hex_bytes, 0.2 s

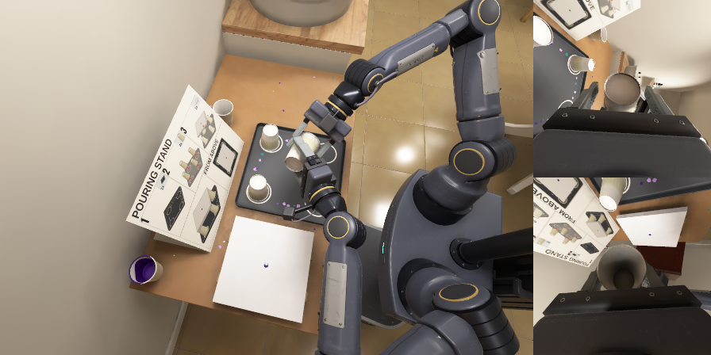R 100 566 332, -60 59 -55, 79 31 -53, 63. L 86 555 314, -35 25 90, -3 -97 26, 84. Base. Camera 838, 2 91 41, 100 -2 0

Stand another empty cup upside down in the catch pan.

80B7FF7FB7FF7FF80C72980380580A8008008003C0800800800
